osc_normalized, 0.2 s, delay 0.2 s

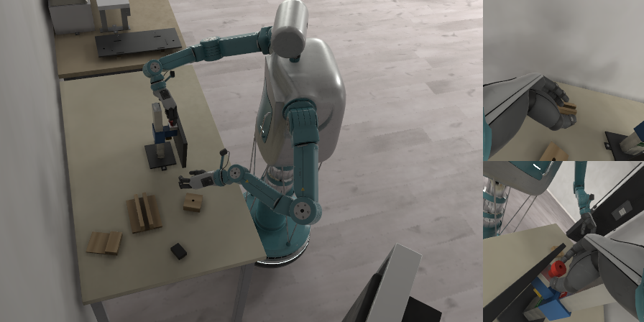R 507 -74 217, -7 15 -99, -42 89 16, 24, tips 15 19 124, 15 74 125, 7 43 74. L 449 236 222, 48 -67 -57, -81 -58 0, 30, tips 16 -24 124, 21 -70 125, 4 -69 125. Base. Camera 465 1312 1596, -13 -63 -76, -99 10 9

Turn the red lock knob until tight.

[0.000, 0.000, 0.000, -0.002, -0.007, -0.003, 0.69, 0.001, 0.008, 0.000, 0.000, -0.015, 0.000, 0.000, 0.000, 0.000, 0.000, 0.000, 0.000, 0.000, 0.000, 0.000, 0.37, 0.000, 0.000, 0.000, 0.000, 0.000, 0.000, 0.000, 0.000, 0.000, 0.000, 0.000, 0.000]
